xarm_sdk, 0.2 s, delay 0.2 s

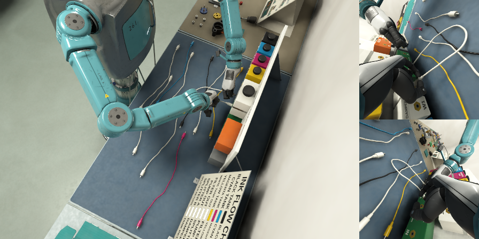R 515 -108 86, 43 -1 -90, 2 100 0, 10, tips 17 29 107, 18 65 108, 6 43 74. L 560 22 47, 38 2 -93, -3 100 1, 1, tips 17 -36 105, 20 -57 108, 6 -46 62. Base. Camera 550 -672 1088, -13 42 -90, 91 41 6
right.set_servo_cartesian([515.2, -108.1, 86.1, 179.9, 25.3, 178.7])
right.set_gripper_position(89)
right.move_thumb(17.2, 29.2, 106.6)
right.move_index(17.6, 65.0, 107.6)
right.move_middle(6.5, 43.5, 74.1)
left.set_servo_cartesian([559.8, 21.5, 47.3, 179.6, 22.3, -178.3])
left.set_gripper_position(9)
left.move_thumb(17.4, -35.5, 105.4)
left.move_index(19.6, -57.4, 108.1)
left.move_middle(6.5, -45.7, 62.5)
base.move(0.0, 0.0, 0.0)

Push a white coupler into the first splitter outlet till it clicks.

right.set_servo_cartesian([515.1, -107.9, 86.2, 179.9, 25.3, 178.7])
right.move_thumb(17.2, 28.8, 107.2)
right.move_index(17.2, 65.3, 107.9)
right.move_middle(5.7, 43.3, 74.2)
left.set_servo_cartesian([562.1, 25.0, 48.7, 179.6, 22.3, -178.3])
left.set_gripper_position(0)
left.move_thumb(18.5, -43.0, 101.9)
left.move_index(20.4, -49.3, 103.7)
left.move_middle(6.5, -45.7, 62.6)
